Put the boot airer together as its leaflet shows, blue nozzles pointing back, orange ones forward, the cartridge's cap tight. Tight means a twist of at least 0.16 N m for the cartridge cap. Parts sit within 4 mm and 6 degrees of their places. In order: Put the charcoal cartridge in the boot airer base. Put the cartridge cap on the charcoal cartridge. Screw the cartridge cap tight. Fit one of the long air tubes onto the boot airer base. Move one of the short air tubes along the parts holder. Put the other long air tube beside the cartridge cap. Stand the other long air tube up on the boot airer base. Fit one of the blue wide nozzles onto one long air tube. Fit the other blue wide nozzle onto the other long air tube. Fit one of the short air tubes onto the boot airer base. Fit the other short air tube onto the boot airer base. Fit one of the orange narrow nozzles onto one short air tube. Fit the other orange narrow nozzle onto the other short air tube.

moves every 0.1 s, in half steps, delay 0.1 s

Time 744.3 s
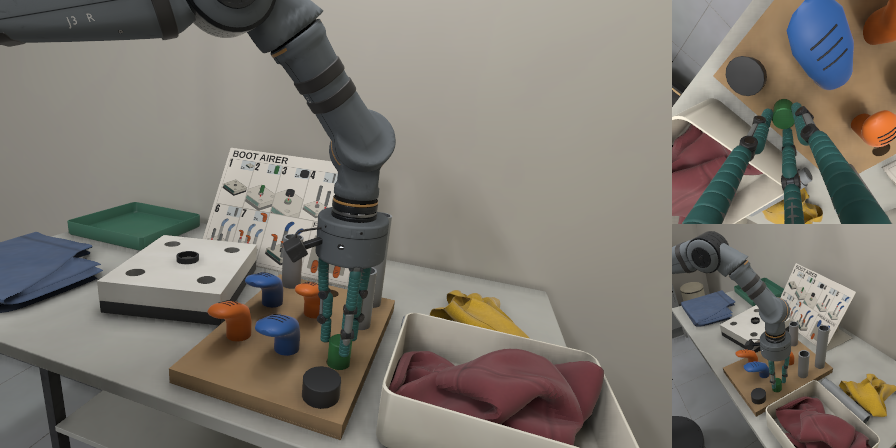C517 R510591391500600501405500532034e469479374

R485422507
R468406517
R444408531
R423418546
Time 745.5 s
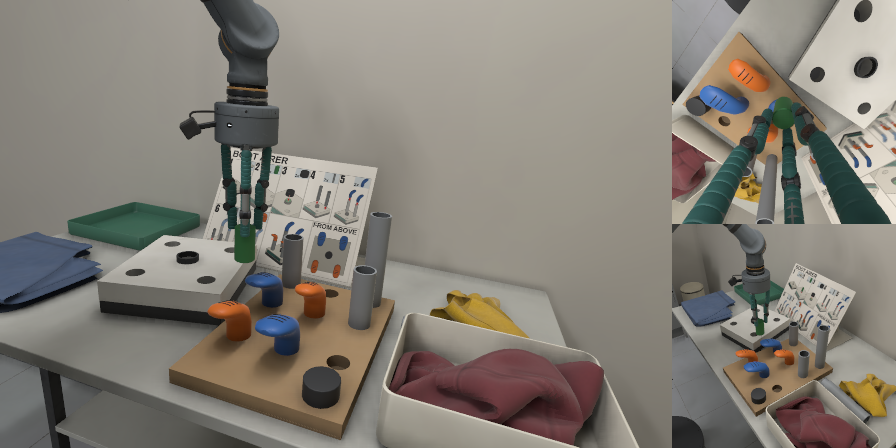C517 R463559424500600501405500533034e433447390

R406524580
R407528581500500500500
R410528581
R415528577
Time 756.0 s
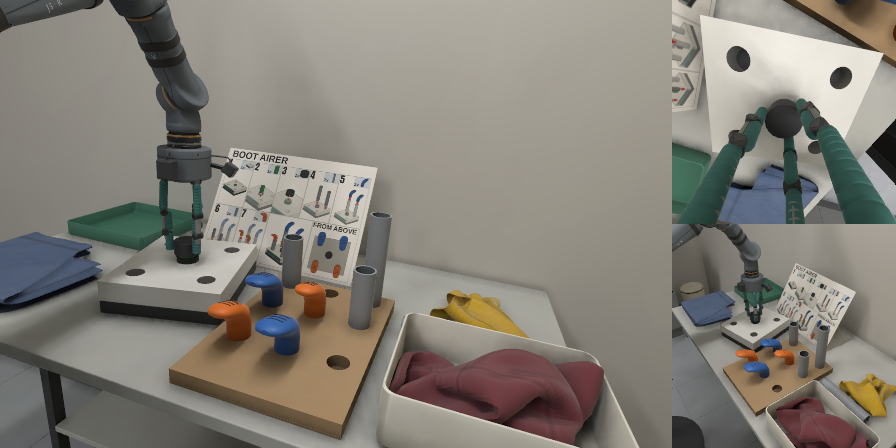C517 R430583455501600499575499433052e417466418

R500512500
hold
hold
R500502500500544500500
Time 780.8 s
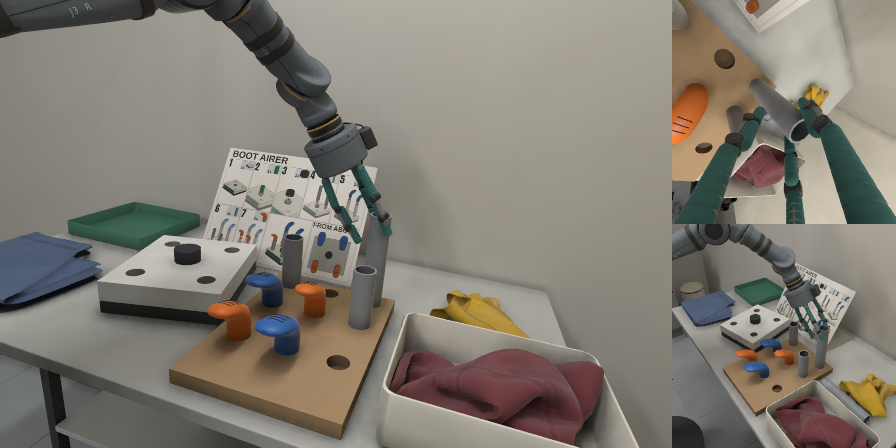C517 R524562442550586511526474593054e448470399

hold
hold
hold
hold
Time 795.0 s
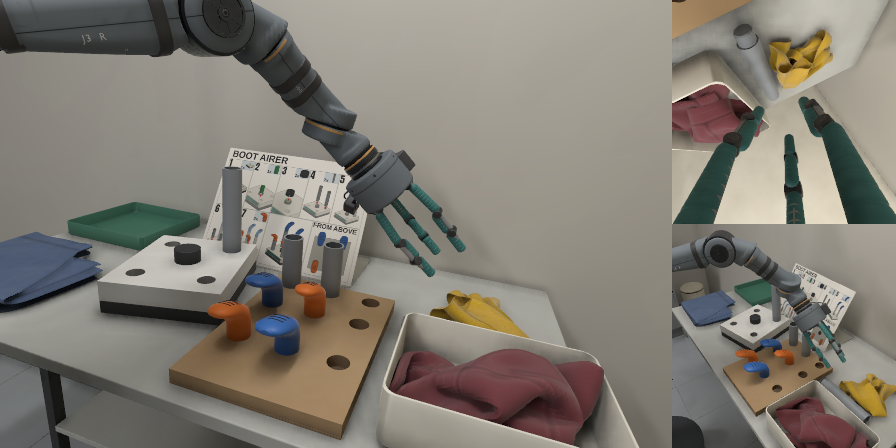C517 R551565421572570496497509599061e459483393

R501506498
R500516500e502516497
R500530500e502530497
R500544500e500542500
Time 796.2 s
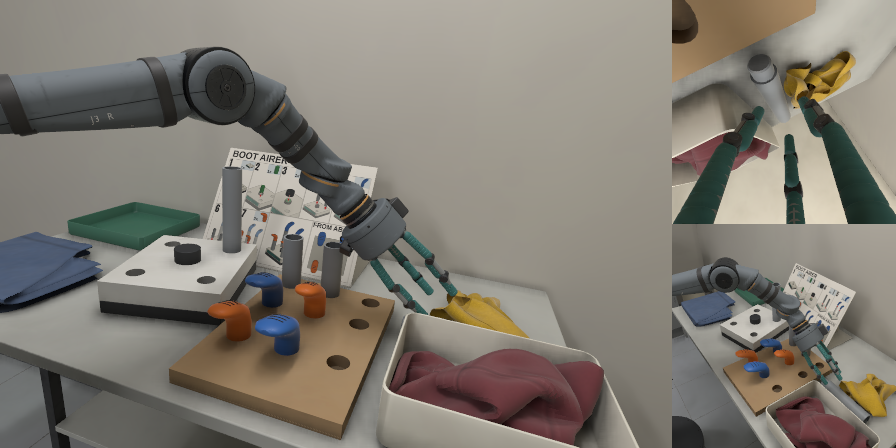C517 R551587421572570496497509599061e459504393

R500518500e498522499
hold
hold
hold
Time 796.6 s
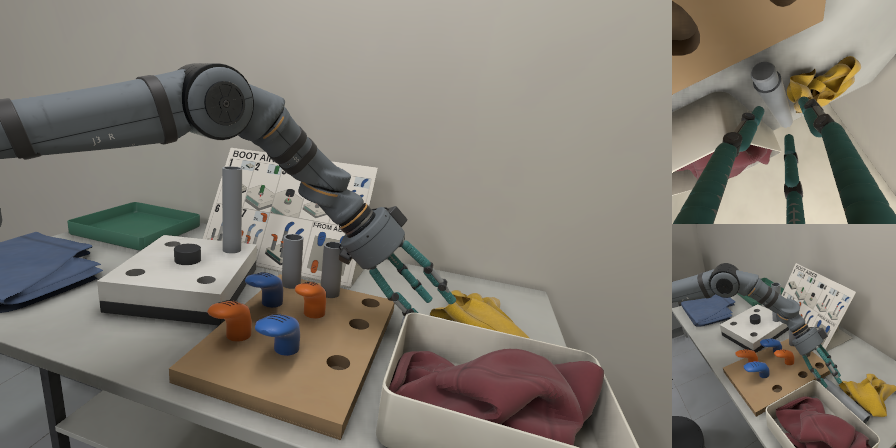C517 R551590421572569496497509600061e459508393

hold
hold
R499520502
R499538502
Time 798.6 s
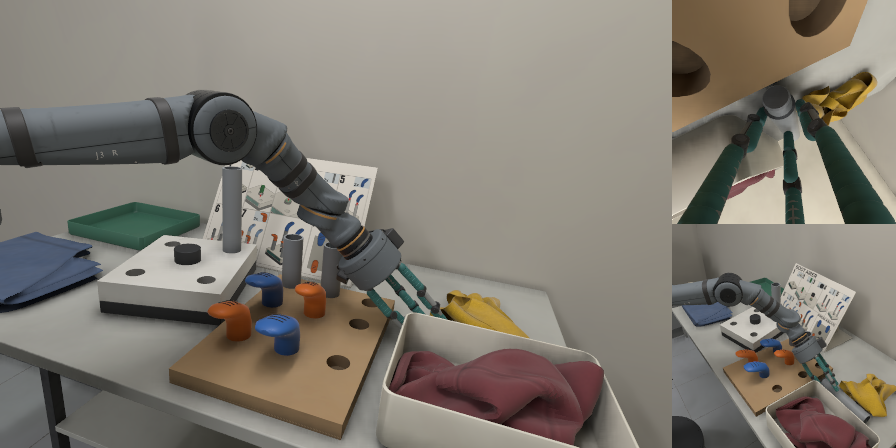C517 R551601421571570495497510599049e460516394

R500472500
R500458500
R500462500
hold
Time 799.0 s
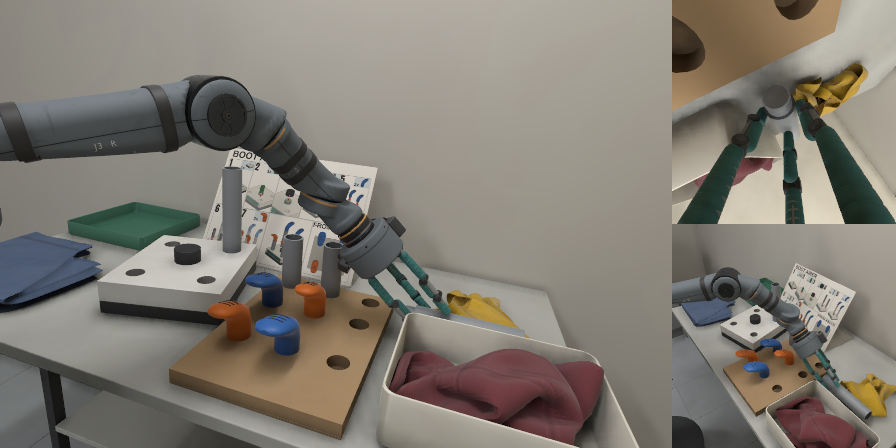C517 R551594421571570496496510599049e459512394

hold
hold
hold
R497472500
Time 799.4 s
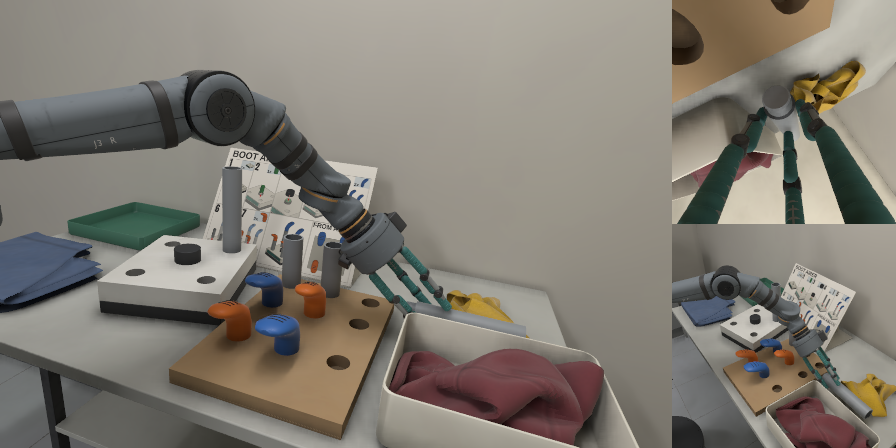C517 R551593421571570495497510599049e459510393

R490444500
R467418501
R444408502499504502500
R418414505496506502500
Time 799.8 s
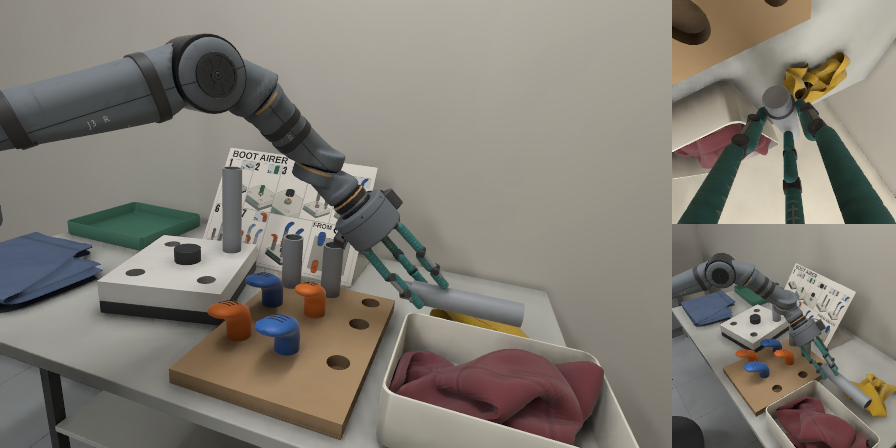C517 R546580421572570496496509599049e456500392

R398432508493508503500
R387450510493508503500
R381464508495510504500
R377474510495510504500
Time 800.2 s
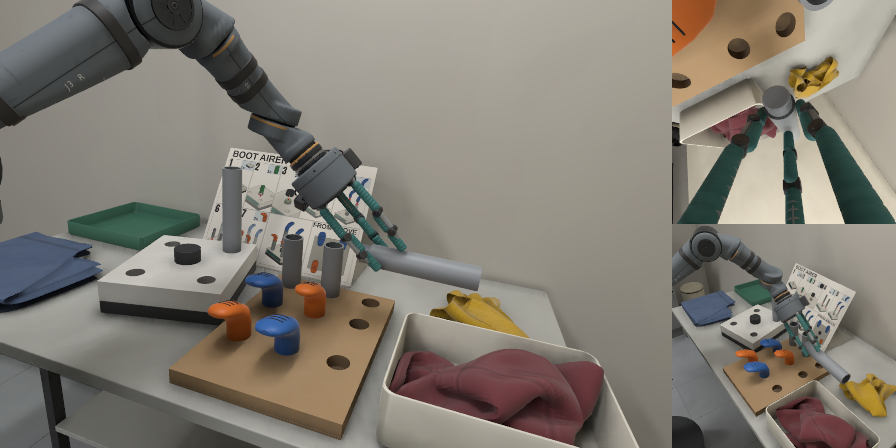C517 R524566423570571491501512599049e442482393

R376480512492510504500
R376486515492510504500
R375492517493510503500
R374496518493508503500
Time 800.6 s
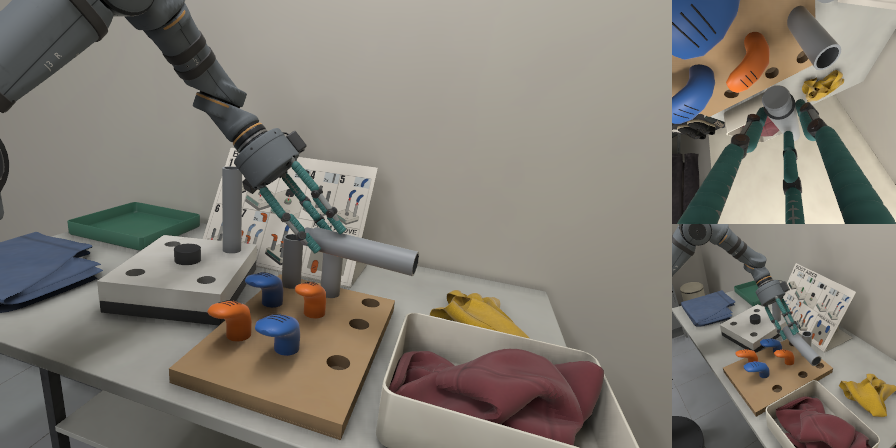C517 R498562427567572484507516599049e426474397

R374498518493508503500
R376502519493510503500
R374506521493508503500
R375510524493508503500
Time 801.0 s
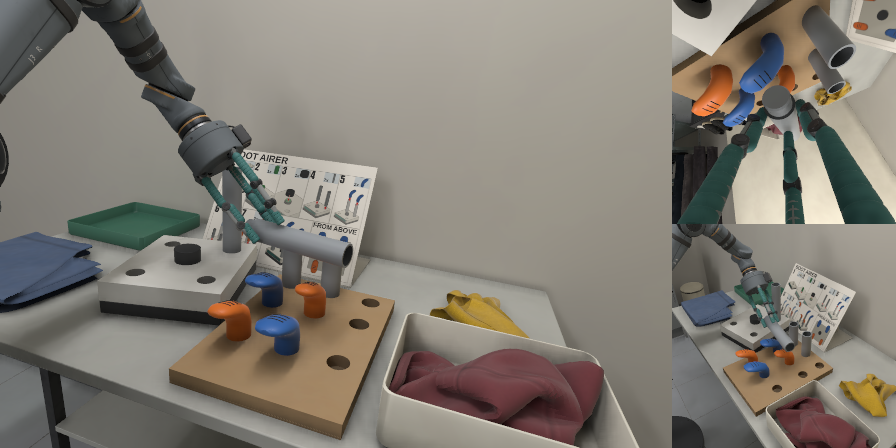C517 R471562431565572477512520597049e411471404

R375512524496508502500
R378516526496506502500
R380520527496506502500
R382526531496506502500
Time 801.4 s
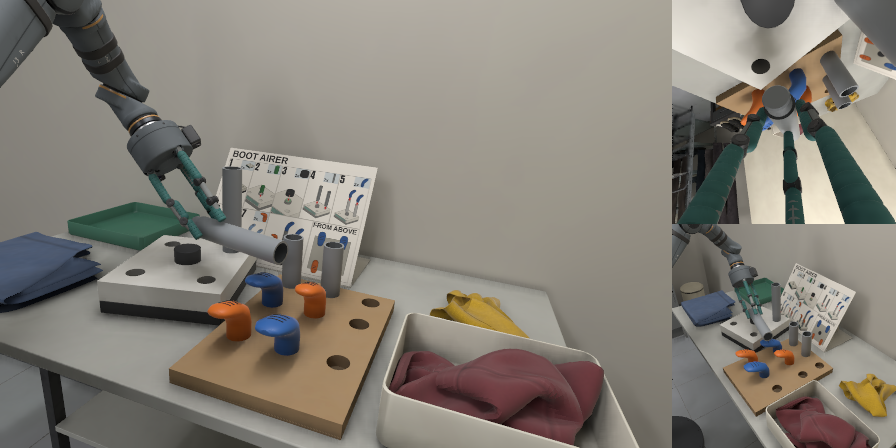C517 R444565437563572472517523596049e396473412

R384532532496504502500
R391540535497502500500
R404544535
R429542528499500502500
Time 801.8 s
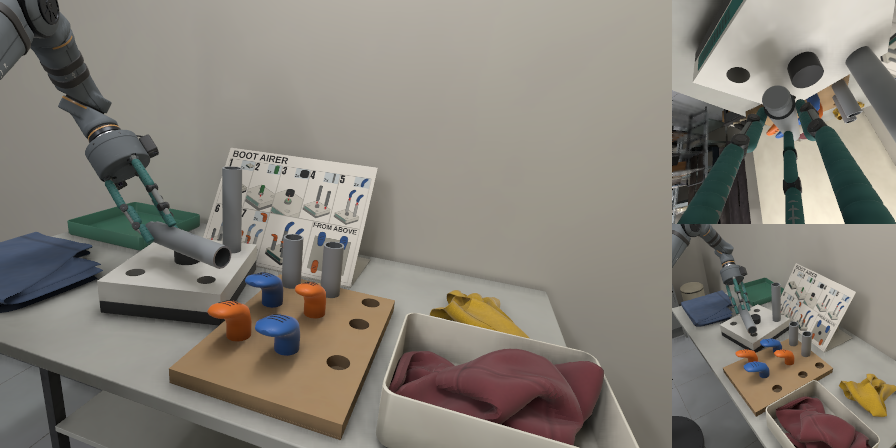C517 R419572444562572468519526595049e380480422

R456532520
R480518510
hold
hold
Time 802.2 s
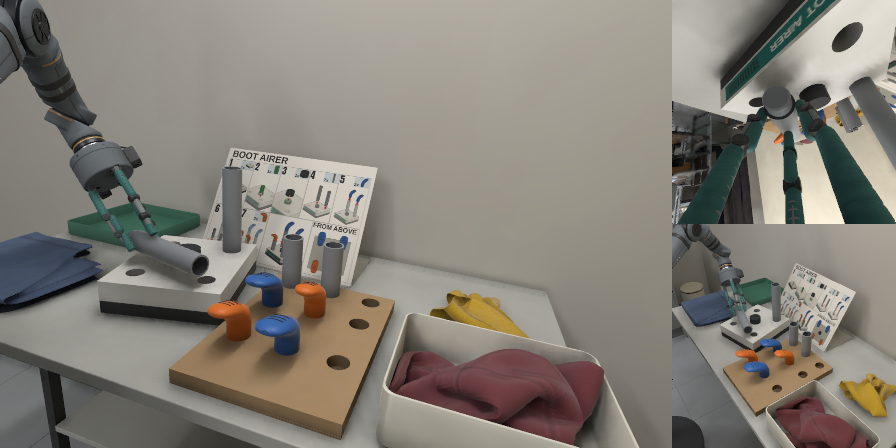C517 R411578448561572468519526595049e372487428

hold
hold
hold
R500516503
R500530503501500498500
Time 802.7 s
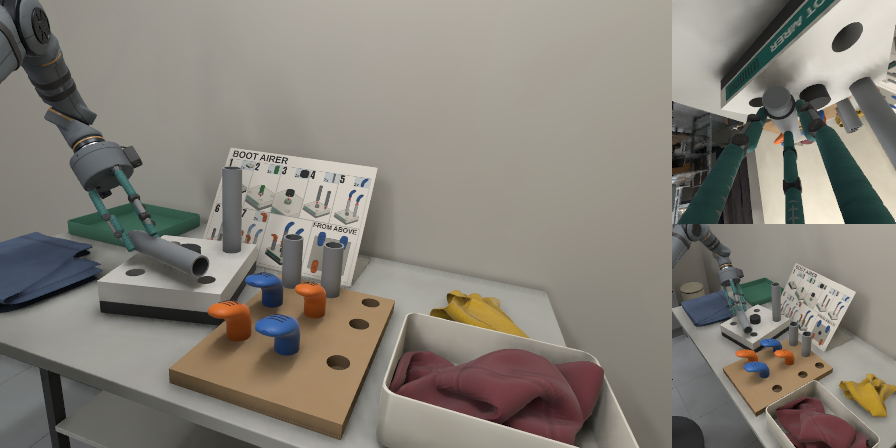C517 R411578448561573468519526595049e372487427

R500528503
R499516502500500500512
R500506500
hold
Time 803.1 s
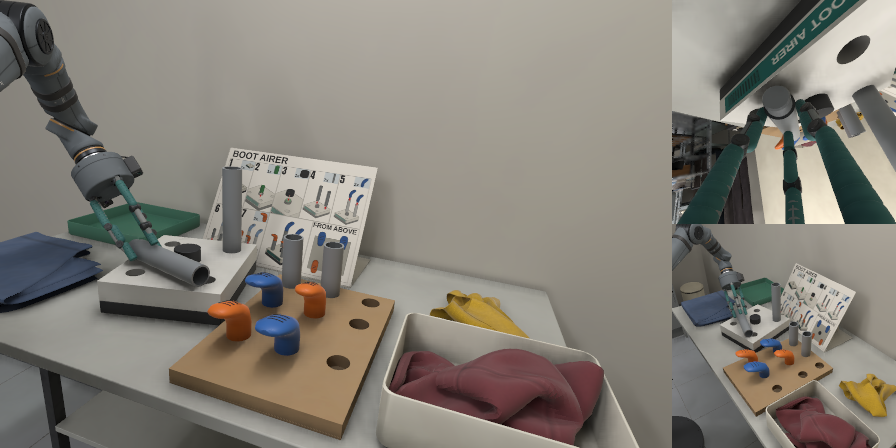C517 R411583449561572468520526595049e372491430

hold
hold
hold
R497496500
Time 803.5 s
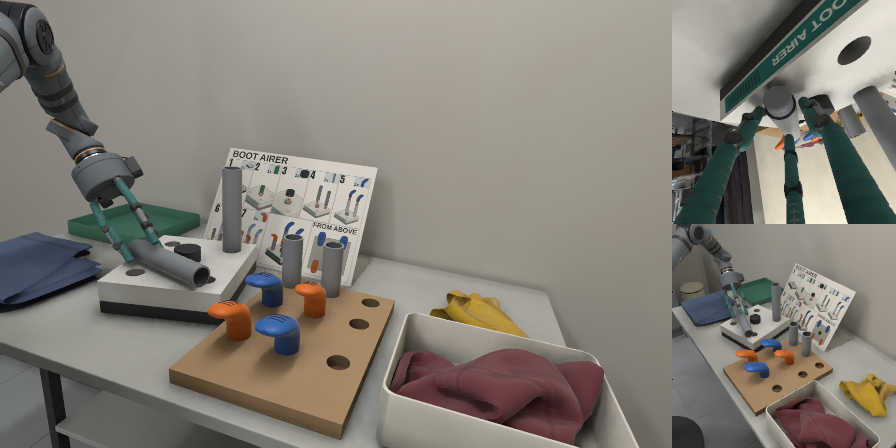C517 R411584449561572468520526595061e372491430

R484482508
R475466514503500502500
R487466501513506509500
R511472481523514519521
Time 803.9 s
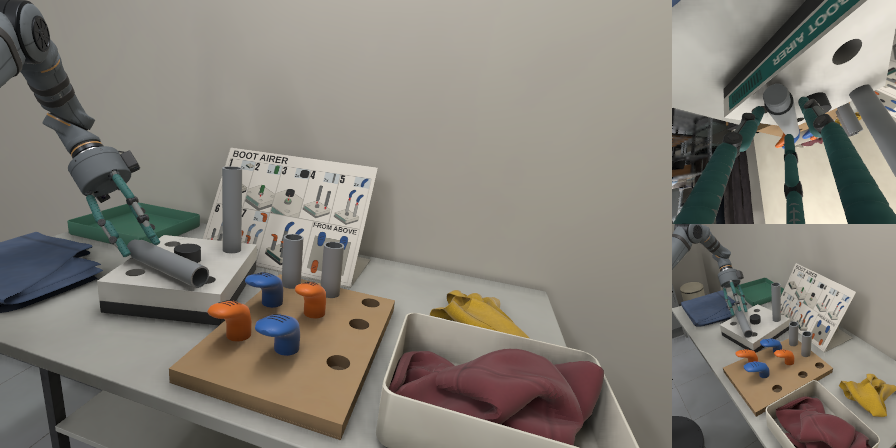C517 R408580450561573469519525595061e370489429

R533480467531522529500
R540484465536526536500
R539488466535528540500e603436404
R539490469533530540500e602452406
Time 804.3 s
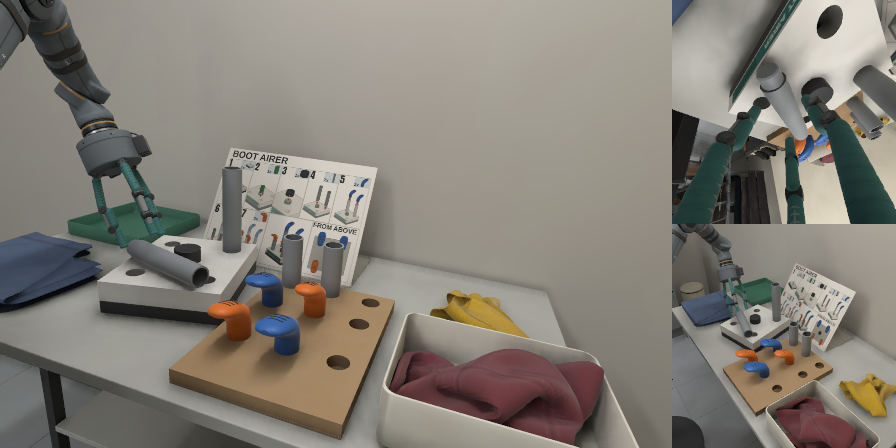C517 R413575445541589480529508595076e385473414

R545494468530532544500
R550498467529530543500
R556502469520524531500
R554504470510516520500
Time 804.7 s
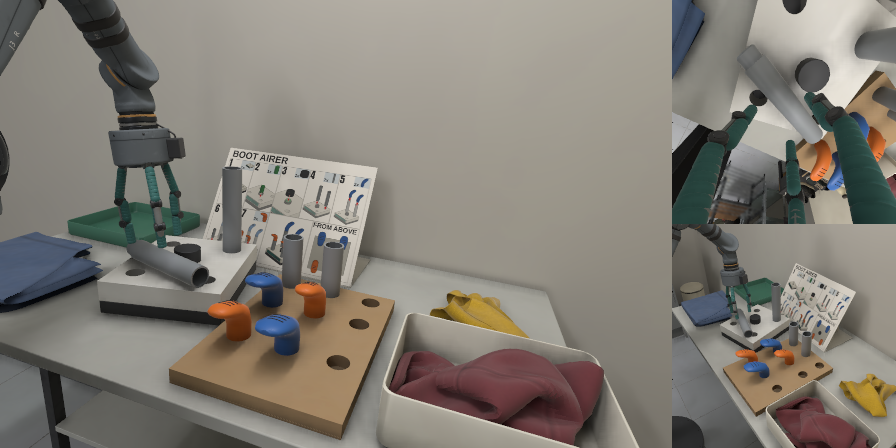C517 R422574438510599497549498587082e406464394

R532506483505508511500
hold
R500500500
hold
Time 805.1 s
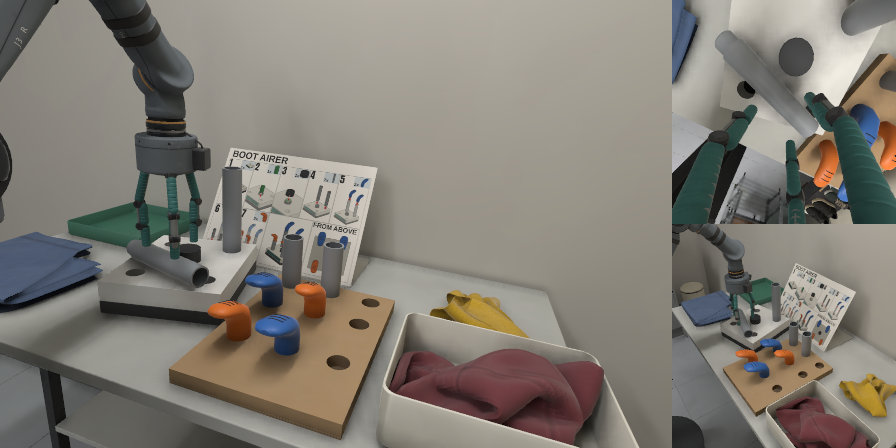C517 R430574433501600502556498583082e414464389

R501504498
R501520498
R501536498
R500546497497500500500
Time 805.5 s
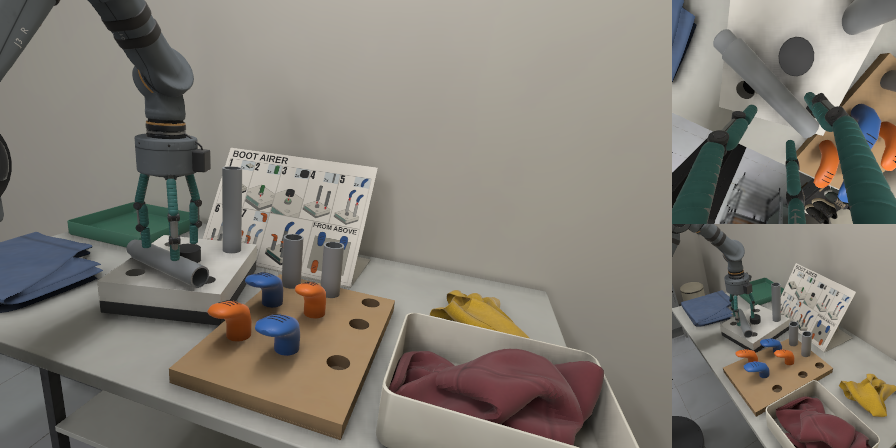C517 R430576433501600501555498583082e414465390

R500546497
R501536498
R500524500
R500512500
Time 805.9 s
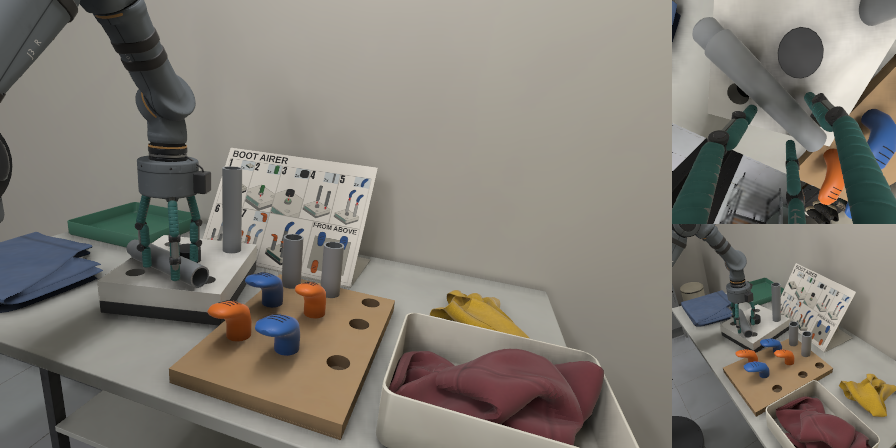C517 R430585433501600500555500583082e416469395

hold
hold
R500500500502500501469
hold
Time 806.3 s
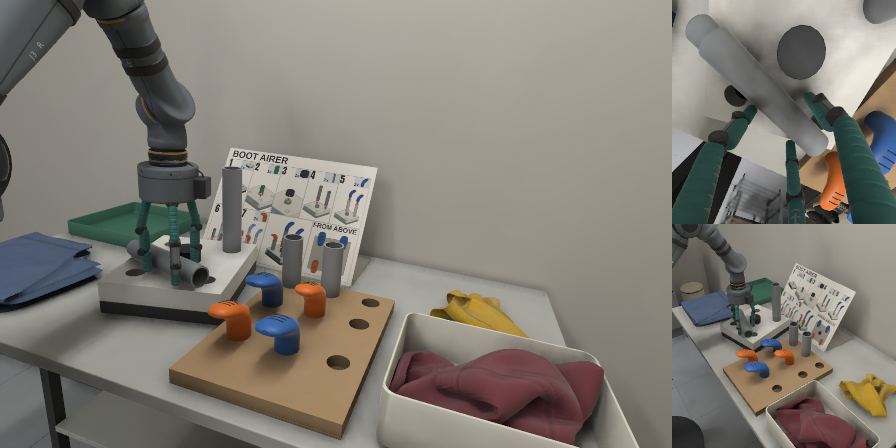C517 R430587433501600500555500583082e416469396

hold
hold
hold
hold
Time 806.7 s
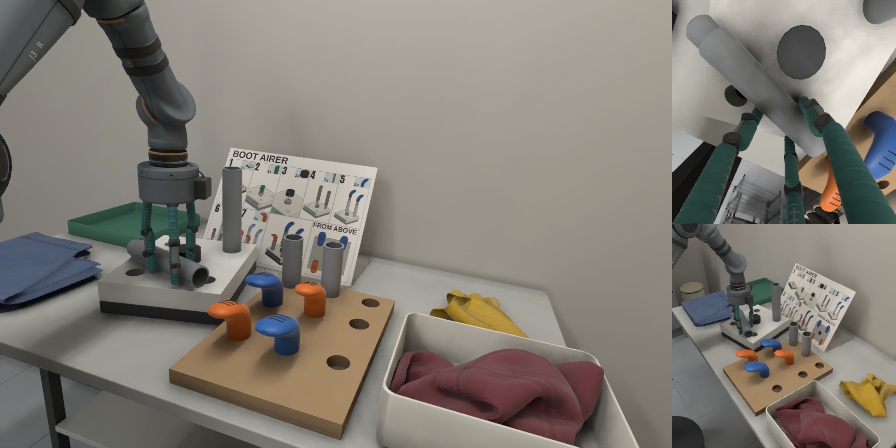C517 R430587433500600501555499583060e417469396

hold
hold
R500498500
R500488500
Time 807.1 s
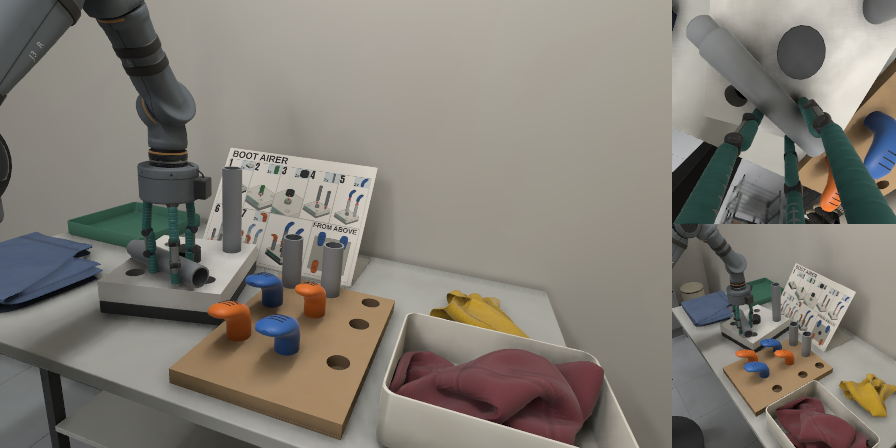C517 R430587433500600501555499583059e416469396

R500478500
R500484500
R500494500
hold
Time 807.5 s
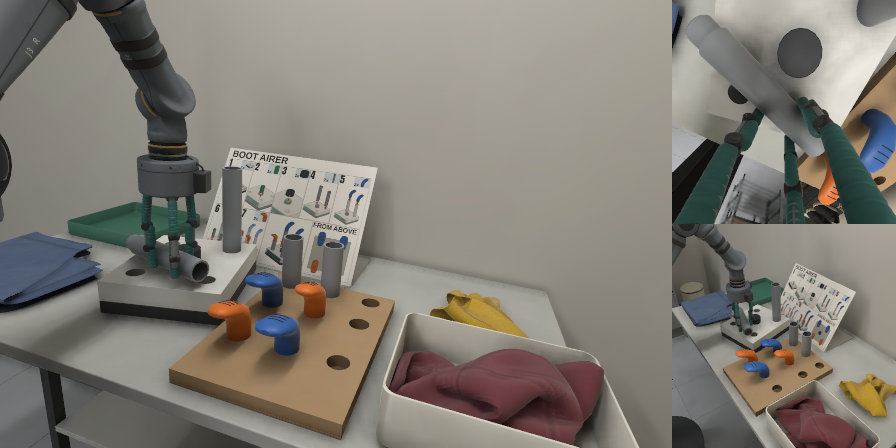C517 R430584433500600501556499583059e416468394

hold
R505468496498498489500
R511438491497494476500
R514430488497488463500
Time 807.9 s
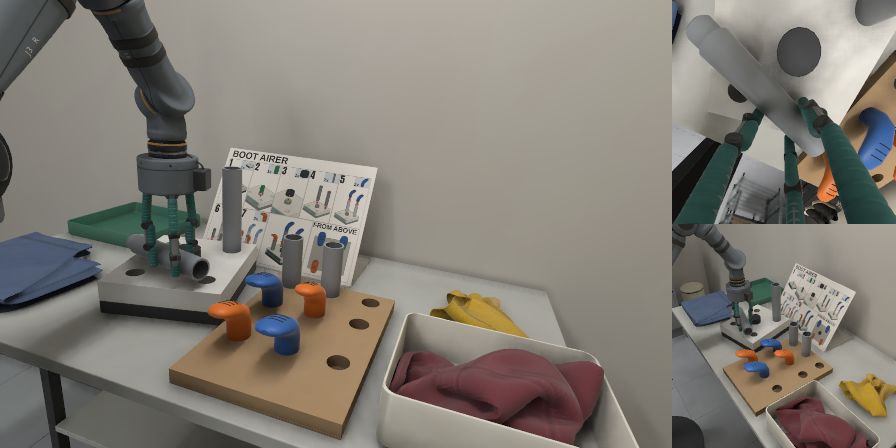C517 R431582433503600500555498584059e414466393

R515438486494484454500
R518446488490484449500
R517452493488484447500
R518456496488486445500
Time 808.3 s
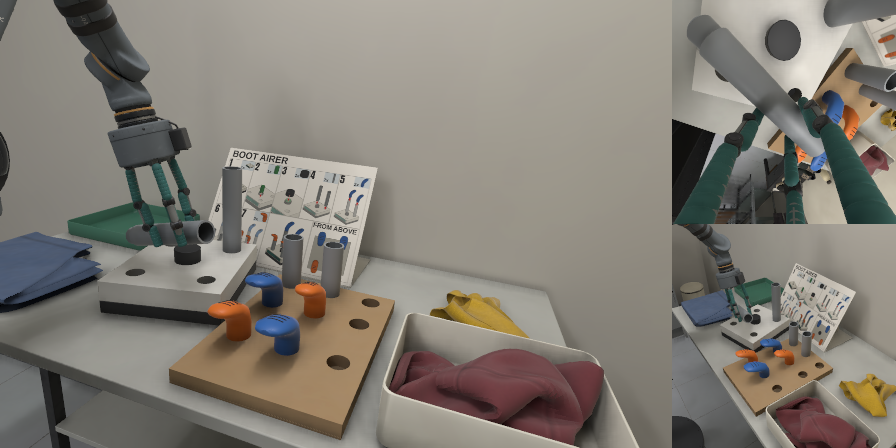C517 R434568430533594498543486589059e402460387

R515458496488486445500
R511462498487486446500
R510464500484488447500
R512468501484488447500
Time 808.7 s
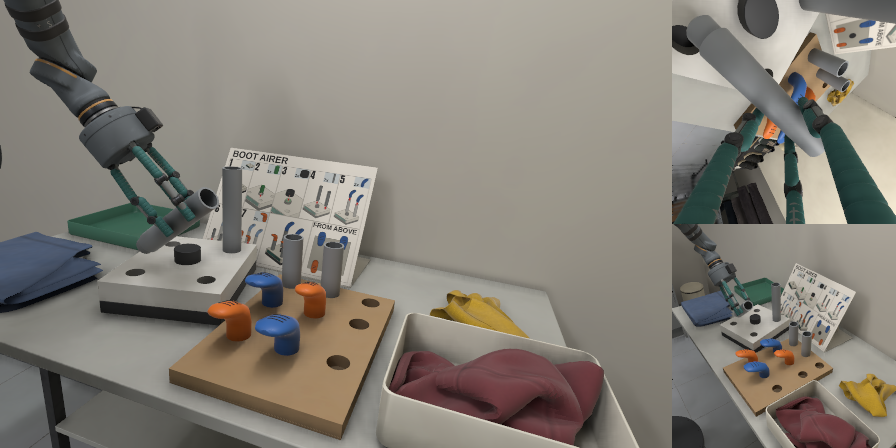C517 R437559428567574496527481594059e390461393

R509470501481490447500
R508472503481492447500
R508476506481492447500
R510482507481494447500
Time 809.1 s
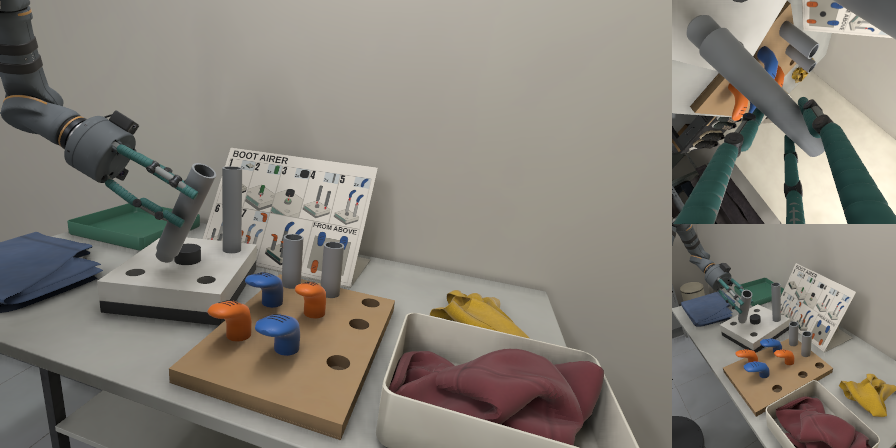C517 R439553429590542493514487598059e378469407

R514486508482496450500
R523496509483496458500
R530506507488498469500
R522506503
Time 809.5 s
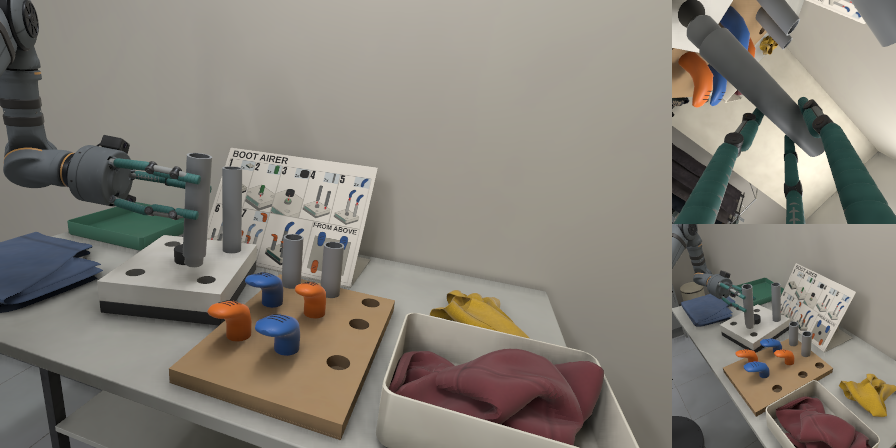C517 R442550431600507493507497600059e372488424

R507502500498498496500
hold
hold
R499516502500502503500
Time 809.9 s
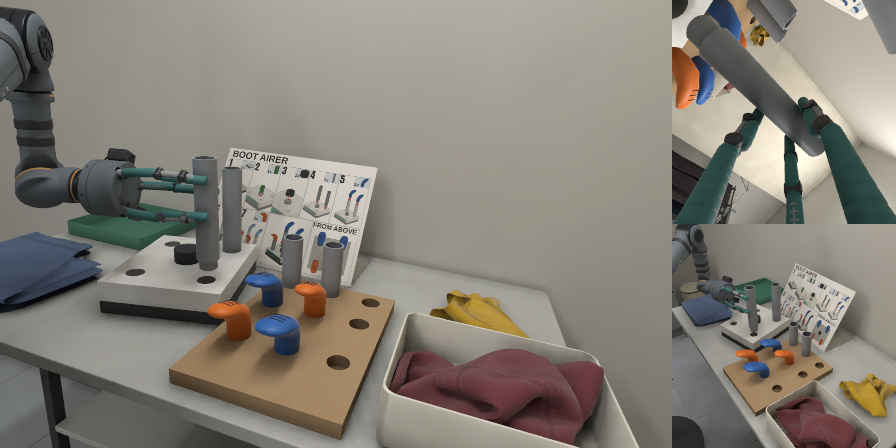C517 R445551431600499494506499600059e373493427

R498530503499502504500
R496530502
R497524500
R500522500
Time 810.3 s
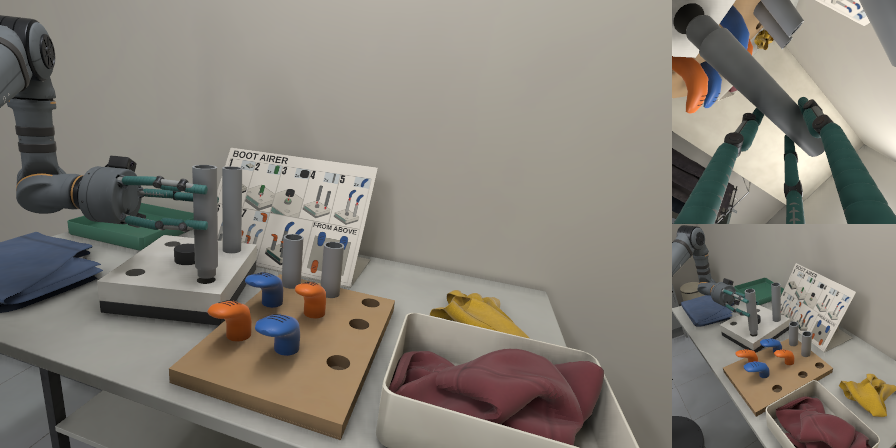C517 R445555431600501493507500600059e372497429

R500522500
R500524500
R500524500
R500514500
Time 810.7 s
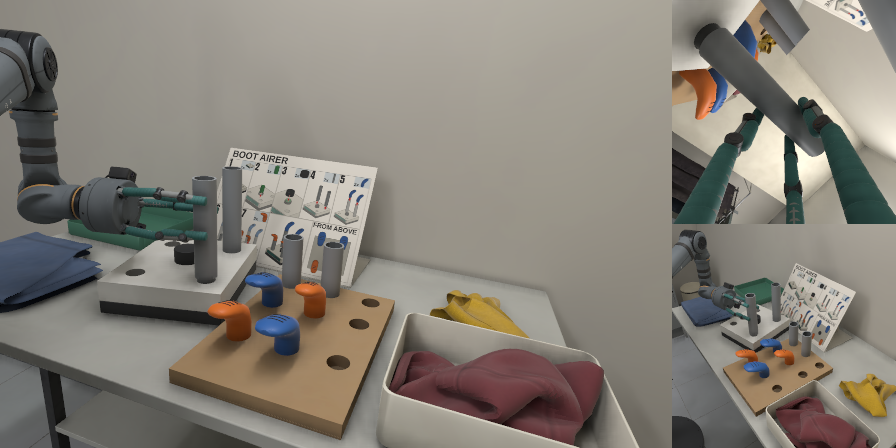C517 R445560431600501493507500600059e372501431

hold
R500502500499498502500
hold
hold
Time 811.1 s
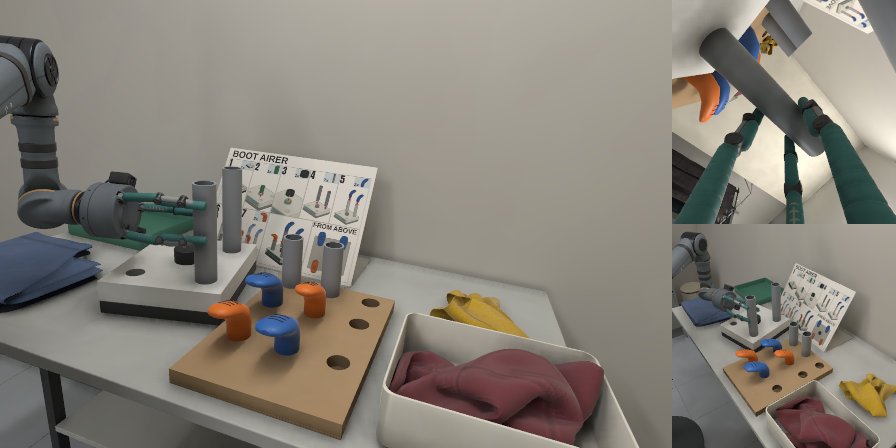C517 R445562431600501493507500600059e371503431

R500502500499502502523
hold
R500502500500500500500
R500500500
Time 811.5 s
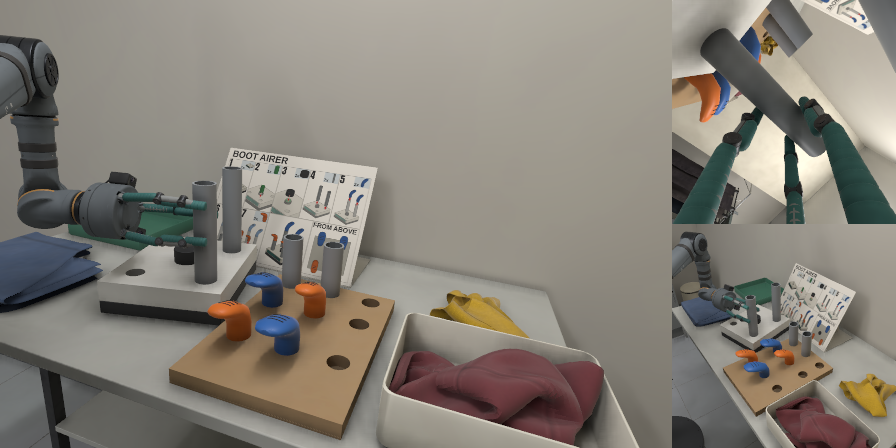C517 R445562431600501493507500600065e371503431

hold
hold
R497500500
R474500501
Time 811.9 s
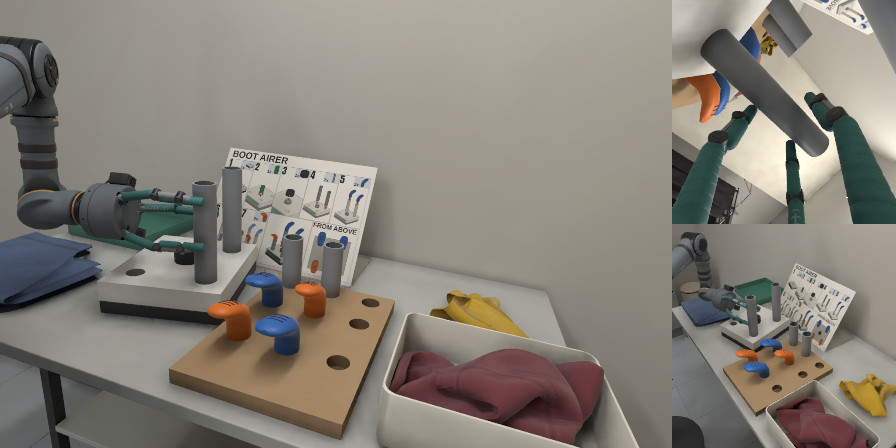C517 R445562431600501493507500600082e371503431

R455500505
R465500504
hold
hold
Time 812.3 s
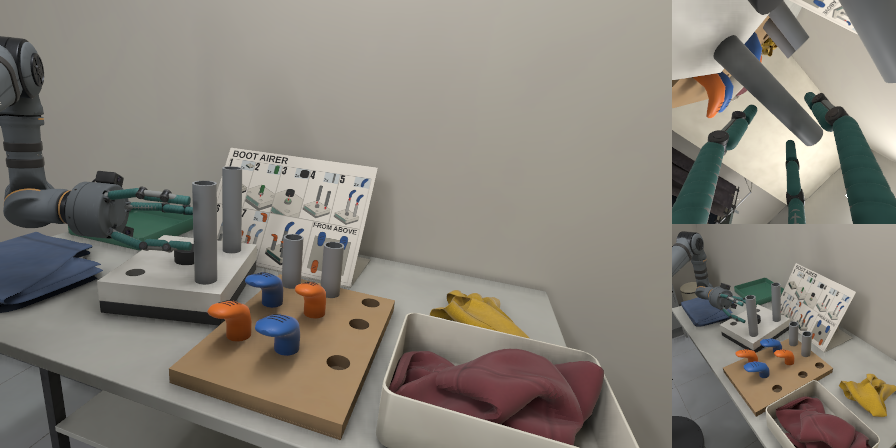C517 R438562432600501493507500600082e366503431

R501500498
R497498500
R497492500e500490497
R500480500e502478497
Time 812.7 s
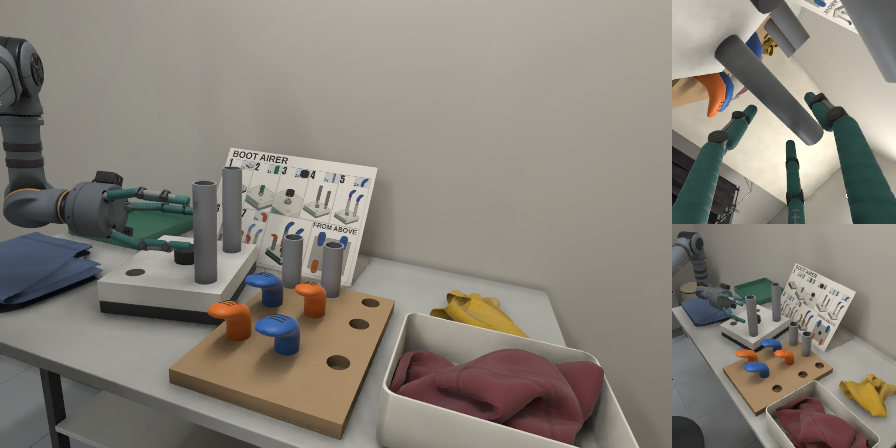C517 R438562432600501493507500600082e365503431

R503466500e504464498
R501454498e502452501
R500446500e500444500
R499440502e501438496
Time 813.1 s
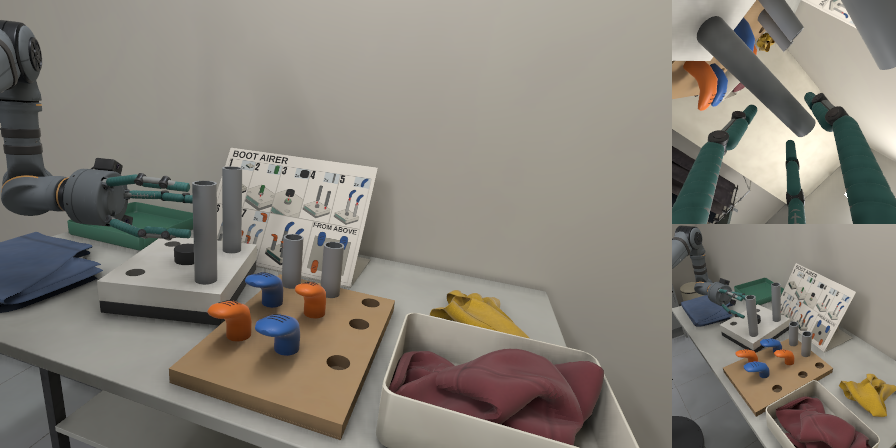C517 R438555432600501493507500600082e366496430

R500454500e502452497
R500460500e500460500
R500460500e500458500
R500460500e500460500
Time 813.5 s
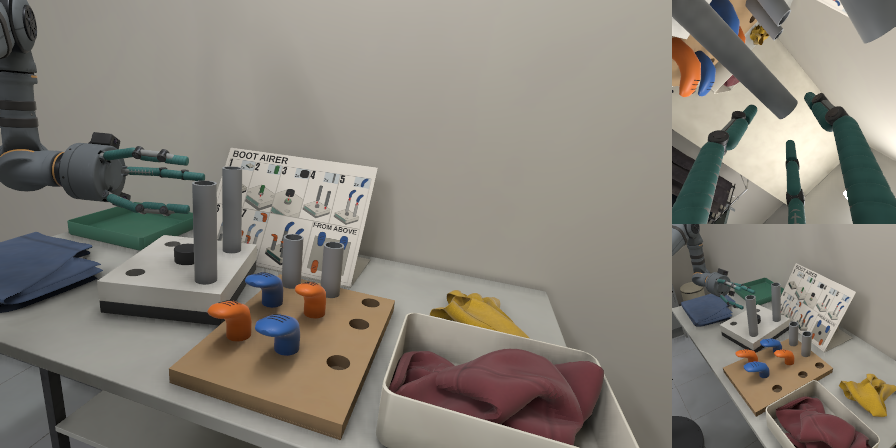C517 R438544432600501493507500600082e366485430

R500464500e502464501
R500462500e500462500
R500466500e500466503
R500478500e498478506
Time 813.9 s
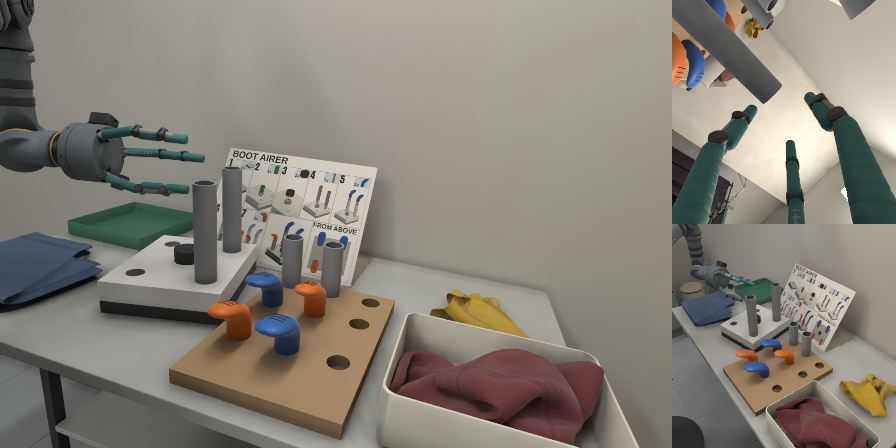C517 R438535432600501493507500600082e366476430

R500492500
hold
hold
hold
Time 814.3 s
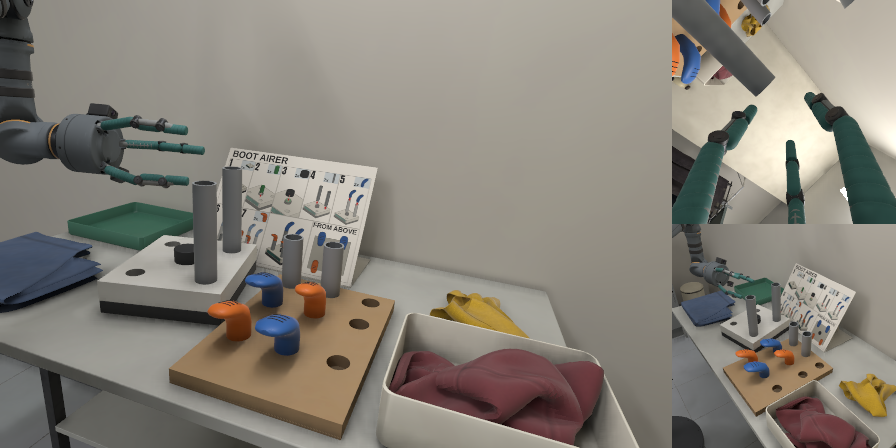C517 R438533432600501493507500600082e366474431

hold
R516506482504500505497
R531514460508502513500
R540520445516508526500
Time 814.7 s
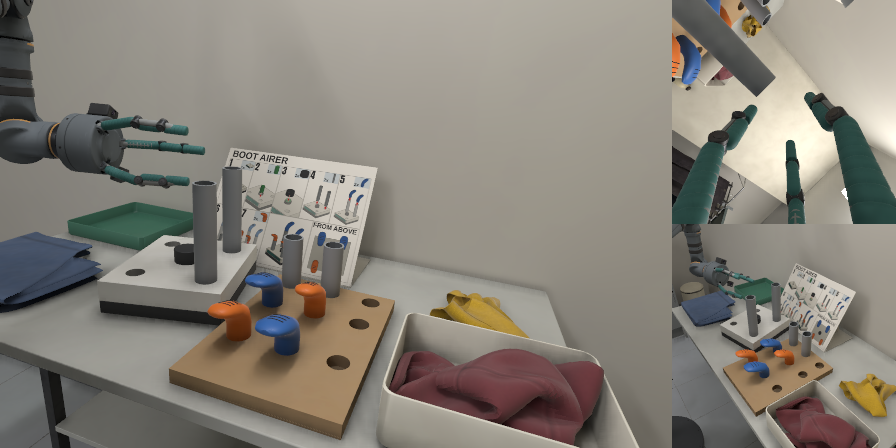C517 R439533430600502493507499600081e367473430

R540524437523514536500
R535526441527518541500
R530526448527522544500e578416435
R529526457526524543500e587424422
